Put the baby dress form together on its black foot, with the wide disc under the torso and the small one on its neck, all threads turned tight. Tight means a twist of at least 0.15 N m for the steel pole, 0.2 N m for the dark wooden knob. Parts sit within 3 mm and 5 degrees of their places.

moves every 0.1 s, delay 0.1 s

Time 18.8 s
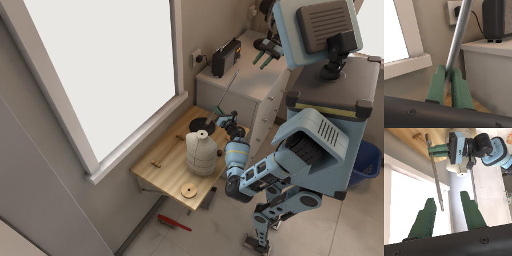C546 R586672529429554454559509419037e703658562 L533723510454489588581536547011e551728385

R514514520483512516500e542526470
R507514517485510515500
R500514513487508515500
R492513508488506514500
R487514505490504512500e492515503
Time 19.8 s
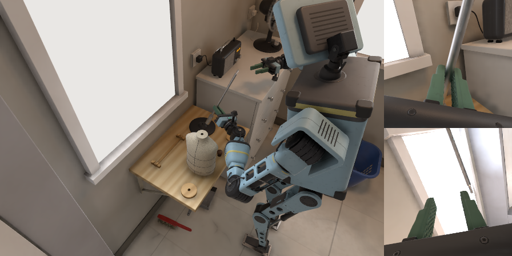C546 R580685538408498460540493409037e707676557 L533723510454489588581536547011e551728385

R482507497498499502500
R481506497
R481505498500498499500
R480506498
R480506497500498500500
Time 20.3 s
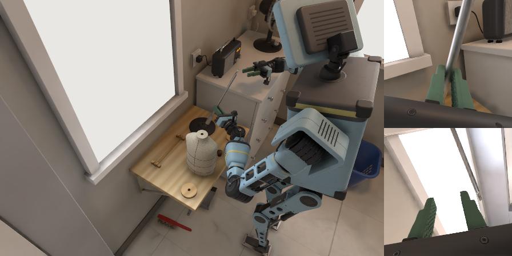C546 R570688537410495458543492410037e696682561 L533723510454489588581536547011e551728385

R478505495500497498500
R475505495502497496500
R474505495503496496500
R473506495503495495500
R473506495504495494500
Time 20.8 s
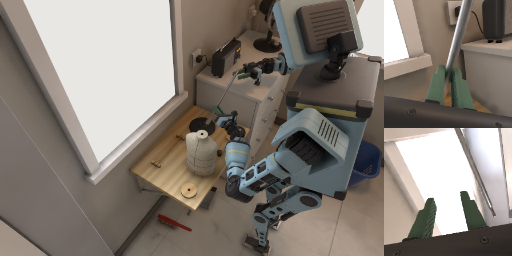C546 R554692533413502450549492413037e680684566 L533723510454489588581536547011e551728385

R473505494506495493500
R472505492507494491500
R472505491508493489500
R473505491509492488500
R474505490511491486500
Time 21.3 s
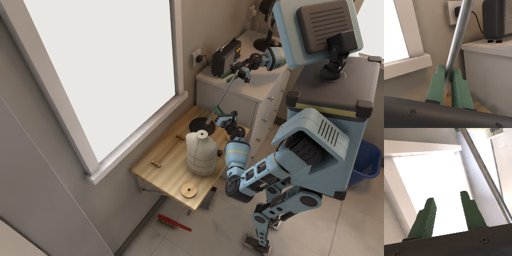C546 R539695529423525442559494419037e658675571 L533723510454488588581536547011e551728385

R475505489514491483500
R477504488516492482500
R480503488517493482500
R484502488517493481500
R488502489517494481500
